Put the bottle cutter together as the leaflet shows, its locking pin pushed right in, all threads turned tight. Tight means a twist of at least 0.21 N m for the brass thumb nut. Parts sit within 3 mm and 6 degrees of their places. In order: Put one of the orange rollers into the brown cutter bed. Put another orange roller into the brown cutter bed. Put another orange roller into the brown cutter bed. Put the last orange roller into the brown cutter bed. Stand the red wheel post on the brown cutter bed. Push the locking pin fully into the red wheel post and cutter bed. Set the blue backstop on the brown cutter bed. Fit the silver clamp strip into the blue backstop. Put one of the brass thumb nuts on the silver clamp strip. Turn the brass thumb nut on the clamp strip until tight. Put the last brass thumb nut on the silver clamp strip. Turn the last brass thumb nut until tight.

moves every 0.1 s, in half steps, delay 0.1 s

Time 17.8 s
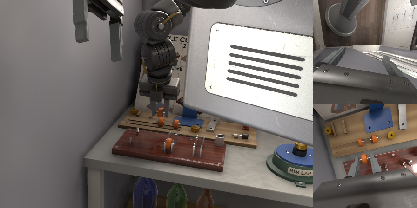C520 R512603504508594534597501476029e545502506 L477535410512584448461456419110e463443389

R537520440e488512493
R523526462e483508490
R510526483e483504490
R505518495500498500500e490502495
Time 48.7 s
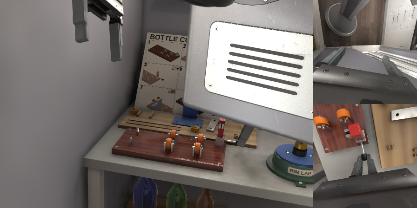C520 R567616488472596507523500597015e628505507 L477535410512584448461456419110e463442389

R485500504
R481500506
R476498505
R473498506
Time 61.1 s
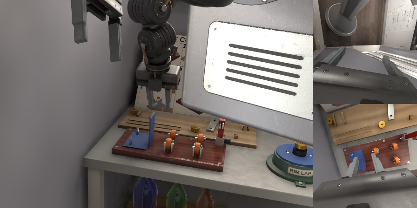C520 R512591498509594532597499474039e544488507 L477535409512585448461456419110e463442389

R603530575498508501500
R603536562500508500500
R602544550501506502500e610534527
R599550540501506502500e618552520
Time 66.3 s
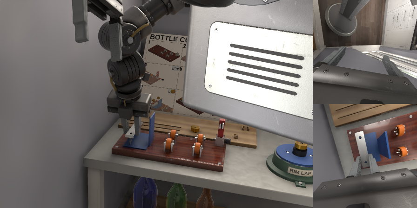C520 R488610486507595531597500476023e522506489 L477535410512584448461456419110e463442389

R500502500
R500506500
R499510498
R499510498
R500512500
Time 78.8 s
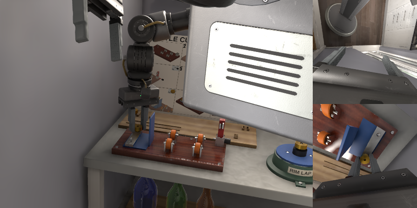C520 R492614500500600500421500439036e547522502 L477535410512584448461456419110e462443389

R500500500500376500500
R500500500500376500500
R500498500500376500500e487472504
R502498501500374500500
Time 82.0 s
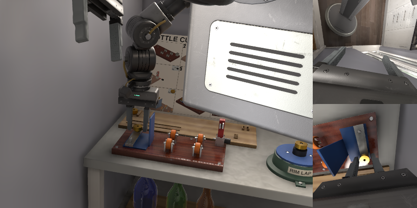C520 R492614500500600500403500523037e536501501 L477535410512584448461456419110e462443389

R502500499500618500500
R498500501500624500500
R500500500500624500500
R500500500500624500500
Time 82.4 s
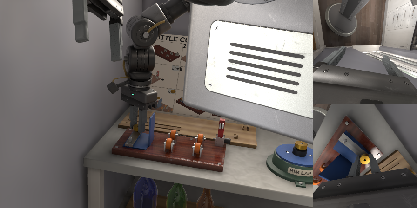C520 R492614500500600500439500580026e539506502 L477535410512584448461456419110e462443389

R500500500500624500500
R500500500500624500500
R500500500502624499500
R499500498502622499500
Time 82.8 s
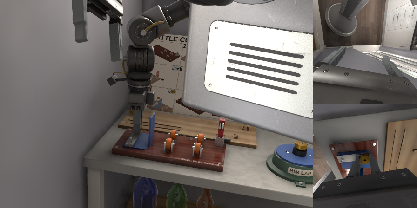C520 R492614500500600500522500598026e543512503 L477535410512584448461456419110e462443389

R500500500500624500500
R500500500501624502500
R499500498500624500500
R499500498500622500500e505520496
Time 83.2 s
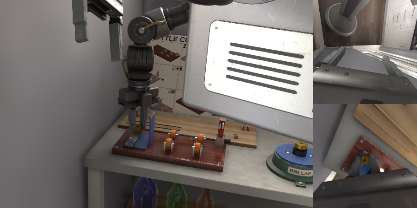C520 R492614500500600500593500538026e546519502 L477535410512584448461456419110e462443389

R499500498500624500500
R499500498500624500500
R499500498500624500500e501510498
R499500498500624500500e496502499
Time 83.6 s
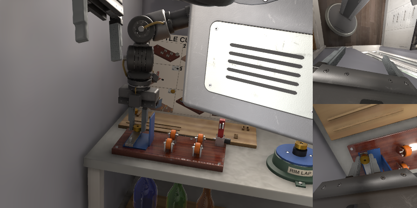C520 R492614500500600500589500454026e547522502 L477535410512584448461456419110e462443389

R498500499500622500500e496500499
R498500499500622500500e496500499
R498500499500624500500
R498500499500624500500e500500500
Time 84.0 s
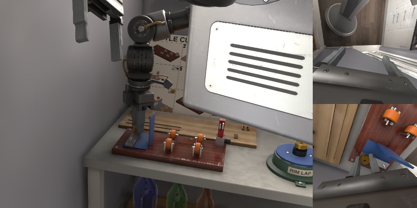C520 R492614500500600500523500403026e547522502 L477535410512584448461456419110e462443389

R498500499500624500500e498498501
R498500499500622500500e498496501
R498500499500624500500
R498500499500616500500
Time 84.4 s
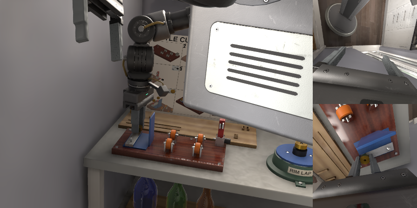C520 R492614500500600500450500414026e547522502 L477535410512584448461456419110e462443389

R498500499500576500500
R498500501500532500500
hold
hold
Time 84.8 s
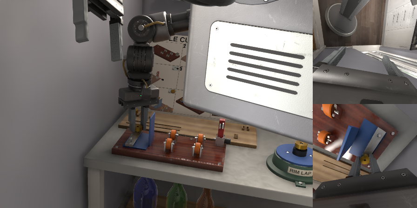C520 R492614500500600500412500453026e548525501 L477535410512584448461456419110e462443389

hold
R498500501500450500510e493484504
R498500501500402500500
R498500501500378500500
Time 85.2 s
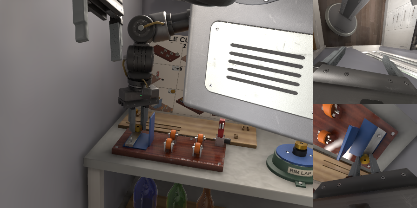C520 R492614500500600500417500445026e548524501 L477535410512584448461456419110e462443389

R500500500500376500500
R500500500500376500500
R502500499500378500500e491474505
R502498499500378500500
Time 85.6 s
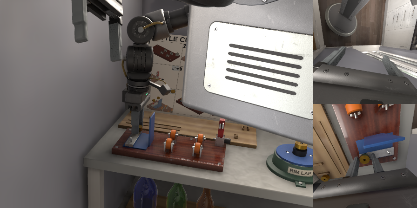C520 R491614500500600500498500400036e545518502 L477535410512584448461456419110e462443389

R502500499500376500500
R500500500500376500500e490472503 L500500500
R500500500500376500500
R500498500500378500500
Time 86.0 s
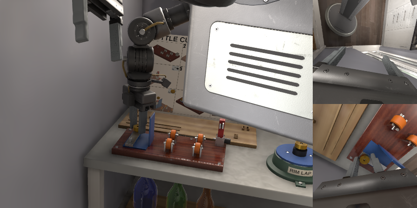C520 R492614500500600500575500433036e543513503 L477535410512584448461456419110e462443389

R500500500500376500500e487470499
R500498500500376500500
R499500498500378500500 L499500498
R498500499500376500500
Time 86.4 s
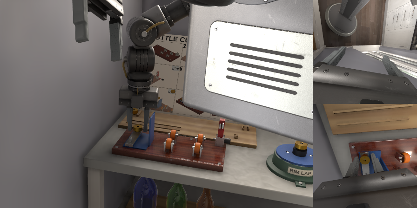C520 R492614500500600500599500513036e540507503 L477535410512584448461456419110e462443389

R500500500500376500500
R500498500500376500500
R500498500500376500500e496492499
R500500500500376500500e502504501
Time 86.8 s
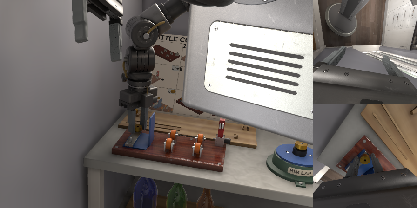C520 R492614500500600501554500584036e538503502 L477535410512584448461456419110e462443389

R500500500500378500500e502504501
R502500499500378500500e498498501
R500500500500376500500e500498500
R500500500500378500500e498504501
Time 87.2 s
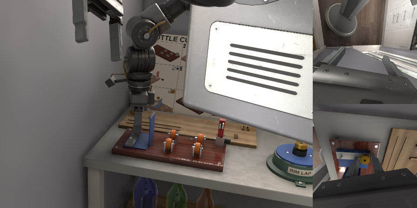C520 R492614500500600500472500596036e538503502 L477535410512584448461456419110e462443389

R500498500500376500500e502500501
R502500499499376498500e502500499
R500500500499384498500
R499500498500424500500
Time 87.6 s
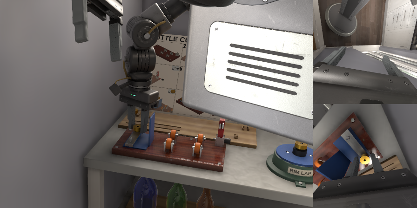C520 R492614500500600500409500541036e537503502 L477535410512584448461456419110e462443389

hold
hold
R500500500
hold
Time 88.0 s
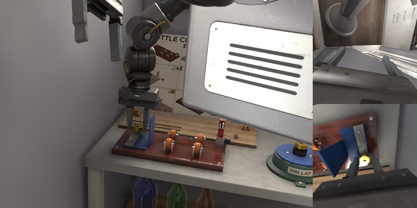C520 R492614500500600500402500520036e537502502 L477535410512584448461456419110e462443389

R500500500500526500487
R499500498500572500500
R500500500500608500500
R498500501500622500500
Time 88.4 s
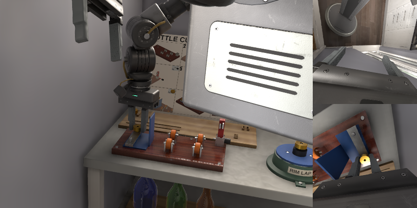C520 R492614500500600500413500549027e538504502 L477535410512584448461456419110e462443389

R498500501500624500500
R498500501500624500500
R498500501501626502500
R498500501501624502500
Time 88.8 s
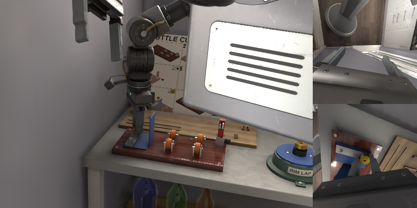C520 R492614500500600500491500600027e542511503 L477535410512584448461456419110e462443389

R498500501501624502500
R498500501500624500500
R500500500500624500500
R498500501500626500500
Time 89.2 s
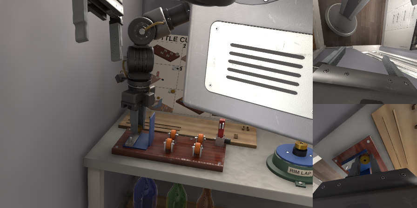C520 R492614500500600500570500572027e545517502 L477535410512584448461456419110e462443389

R498500501500624500500
R498500499500624500500
R499500498502626499500e507518496
R499500498502624499500e504506499
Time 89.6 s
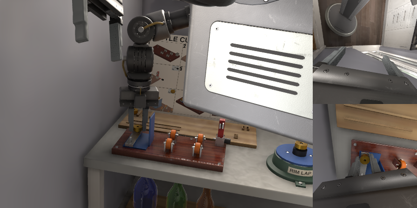C520 R492614500500600500600500493027e547522502 L477535410512584448461456419110e462443389

R499500498500622500500
R498500499500624500500e498500499
R498500499500626500500e500498500
R498500499500624500500e498496501
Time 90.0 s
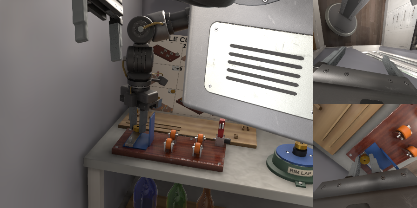C520 R492614500500600500559500419027e547522501 L477535410512584448461456419110e462443389

R498500499500624500500e504498501
R498500501500624500500e502500499
R498500501500624500500e502502499
R498500501502622499500e499504498
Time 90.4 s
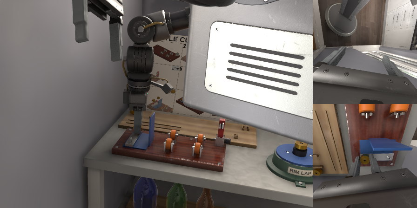C520 R492614500500600499477499403027e547522501 L477535410512584448461456419110e462443389

R498500499502624499500e500500500
R498500499500624500500
R498500499500598500500
R498500501500552500500e501504498
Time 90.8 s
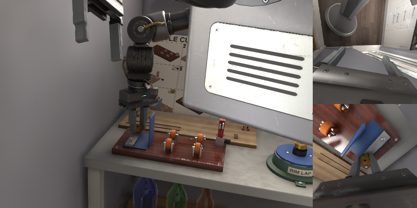C520 R492614500500600500414500449027e547524501 L477535410512584448461456419110e462443389

R498500501501516502500
hold
hold
R498500501500452500510
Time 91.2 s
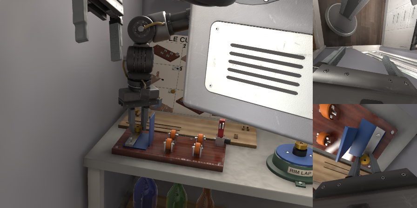C520 R492614500500600500410500456027e548524501 L477535410512584448461456419110e462443389

R498500501500404500509
R499500498500378500500
R501500498500374500500e491472507
R500498500500374500500
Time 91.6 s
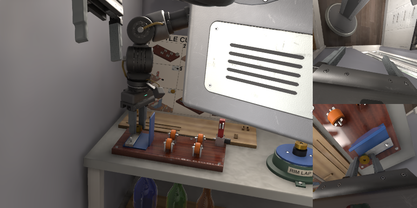C520 R492614500500600500464500407036e546520502 L477535410512584448461456419110e462443389

R502498501500376500500
R502500501500376500500
R502500501500376500500
R500500500500376500500e486470502
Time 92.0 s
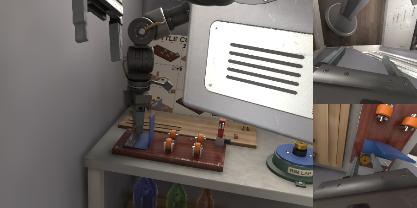C520 R492614500500600500548500413036e544515503 L477535410512584448461456419110e462443389

R500498500500376500500 L500500500
R499498498500378500500
R499500498500378500500
R499500498500374500500e480470497
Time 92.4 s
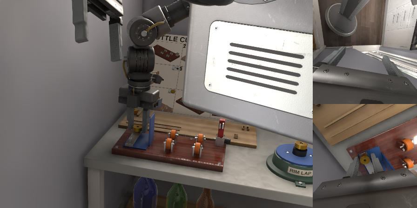C520 R492614500500600500598500479036e542509503 L477535410512584448461456419110e462443389

R498500501500374500500
R500498500500376500500
R499498498500376500500e489484497
R500498500500376500500e496496499
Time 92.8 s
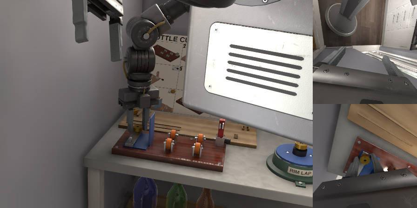C520 R492614500500600500578500562036e538504502 L477535410512584448461456419110e462443389

R502500499500376500500e498502501
R502500499500378500500e498502501
R500500500500376500500e500500500
R500500500500376500500e500502500
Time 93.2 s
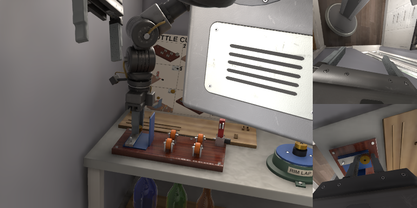C520 R492614500500600500504500600036e538504502 L477535410512584448461456419110e462443389

R500500500500374500500e500500500
R500500500500376500500e496500499
R500500500500376500500e500498500
R500500500500376500500
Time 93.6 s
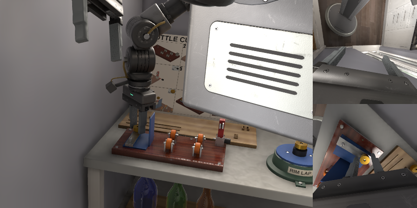C520 R492614500500600500426500568036e538504502 L477535410512584448461456419110e462443389

R500498500500384500500
R499498498500422500500
hold
hold
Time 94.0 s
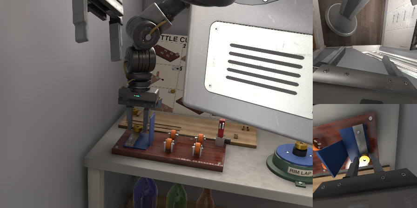C520 R492614500500600500402500518036e536501501 L477535410512584448461456419110e462443389

R500500500500500500500
R501500502
hold
hold
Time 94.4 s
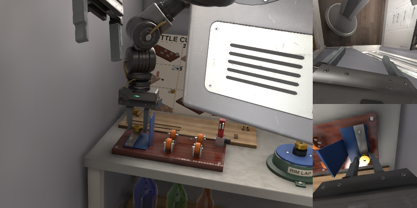C520 R492614500500600500402500518036e536501501 L477535410512584448461456419110e462443389

R499500498500548500487
R499500498500596500500
R500500500500622500500
R498500501500624500500
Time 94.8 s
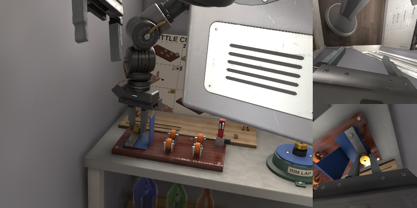C520 R492614500500600500424500565027e538504502 L477535410512584448461456419110e462443389

R500500500500626500500
R500500500500624500495
R500500500500624500500
R500500500501624502500
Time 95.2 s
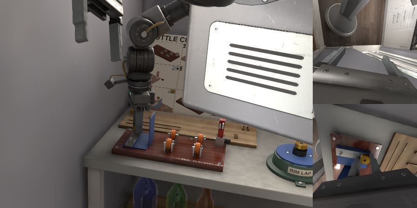C520 R492614500500600500490500599027e541509503 L477535410512584448461456419110e462443389

R500500500501624502500
R500500500500622500500
R499500498500624500500
R499500498500624500500
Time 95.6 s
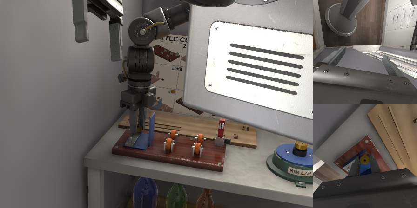C520 R492614500500600500569500573027e544515503 L477535410512584448461456419110e462443389

R499500498500624500500
R499500498500624500500
R498500499500624500500
R498500499500622500500e505518495
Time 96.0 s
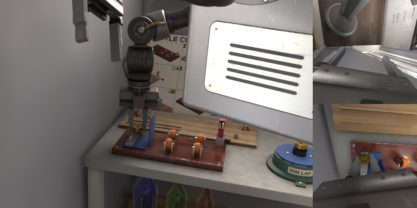C520 R492614500500600500599500484027e547522502 L477535410512584448461456419110e462443389

R498500499500624500500e499504498
R498500499500624500500e500500500
R498500499500622500500e500500500
R498500499500624500500e500498500
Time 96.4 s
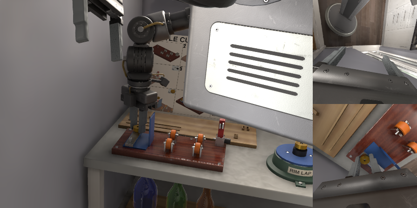C520 R492614500500600500552500415027e547523501 L477535410512584448461456419110e463443389

R498500501500624500500
R498500501500624500500e500498500
R500500500500624500500e498498501
R500500500502624499500e498496501
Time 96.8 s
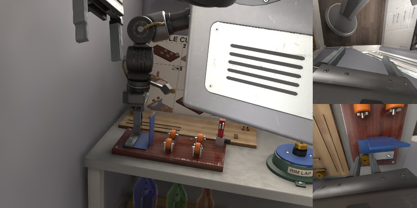C520 R492614500500600500469500405026e547523501 L477535410512584448461456419110e462443389

R499500498502622499500
R499500498500616500500
R499500498500576500500
hold
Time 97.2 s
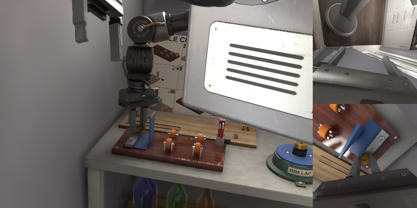C520 R492614500500600500413500451026e548525501 L477535410512584448461456419110e462443389

hold
R498500499500500500500
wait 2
R500500500500452500511e497486505
R500500500500404500500
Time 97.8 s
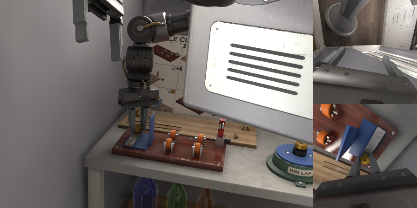C520 R492614500500600500411500453026e548525500 L477535410512584448461456419110e462443389

R498500501500378500500
R498500501500378500500
R500500500500378500500e493472506
R502500499500376500500
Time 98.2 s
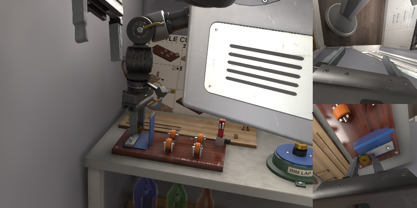C520 R491614500500600500476500403037e546520502 L477535410512584448461456419110e462443389

R502498499500378500500
R502498499500378500500
R500498500500376500500e488470503
R500500500500376500500
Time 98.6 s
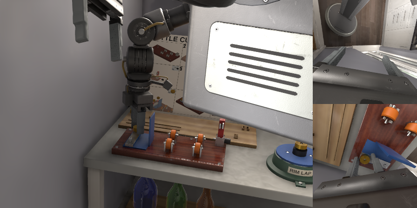C520 R492614500500600500549500413037e545516503 L477535410512584448461456419110e462443389

R500500500500378500500
R500500500500378500500
R500498500500378500500
R498498499500376500500e480468497
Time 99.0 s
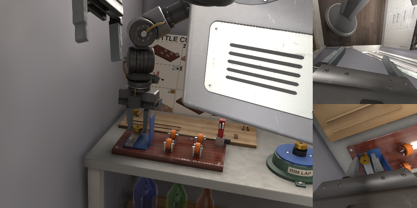C520 R492614500500600501600500491037e542509503 L477535410512584448461456419110e462443389

R498500499500378500500
R500500500500378500500
R502500499500376500500e491486498
R500498500500378500500e496496499
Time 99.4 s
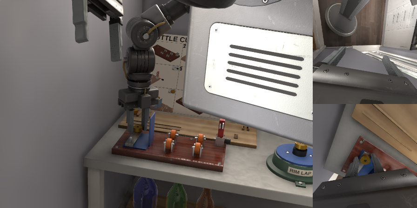C520 R492614500500600500572500570037e538504502 L477535410512584448461456419110e463443389

R500500500500378500500e500500500
R500500500500378500500e496500499
R500500500500378500500e500498500
R499498498500378500500e500498500
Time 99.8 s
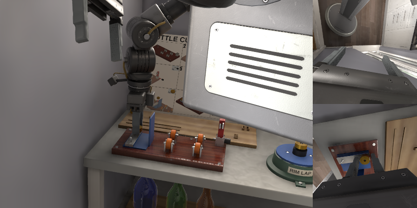C520 R492614500500600500494500600037e538504502 L477535410512584448461456419110e462443389

R500500500500376500500e500500500
R500500500499378498500e499502498
R502500499499376498500e498502499
R500498500500384500500
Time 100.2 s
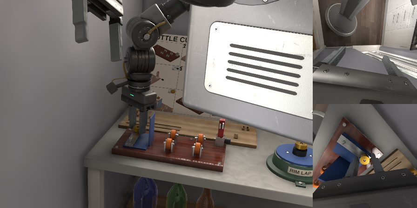C520 R492614500500600500428500569037e538504502 L477535410512584448461456419110e462443389

R500500500500424500500
R498498499500470500500
R499500498
hold
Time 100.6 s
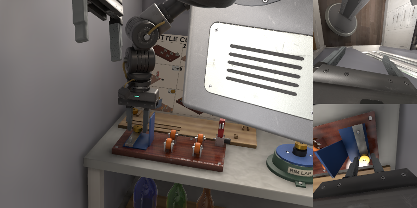C520 R492614500500600500402500521037e537503501 L477535410512584448461456419110e462443389

hold
hold
R500500500500546500487
R500500500500592500500
R502500499500618500500
